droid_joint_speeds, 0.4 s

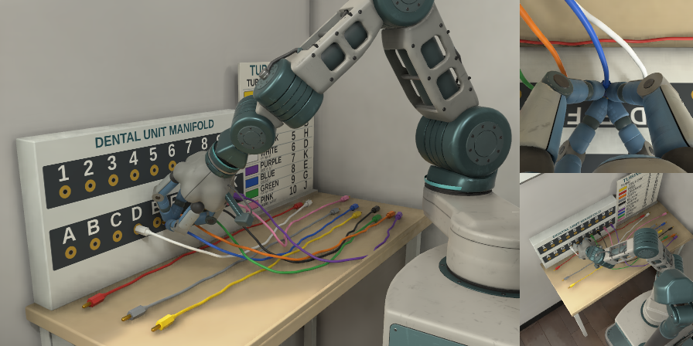R joints 54 -107 25 116 35 7 -6, 585 115 922, 71 0 -71, 50 71 50, 7, tips 0 -16 155, 13 0 155, 0 10 153, -8 0 152. Torso joints 562. Camera -70 745 1212, 58 -79 -23, -81 -59 -1

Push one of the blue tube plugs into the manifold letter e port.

[-0.01, 0.06, 0.02, -0.03, -0.05, -0.03, -0.06, 1.00, 0.000, 0.000, 0.000, 0.000, 0.000, 0.000, 0.000, 0.000, 0.000, 0.000, 0.000, 0.000, 0.000]
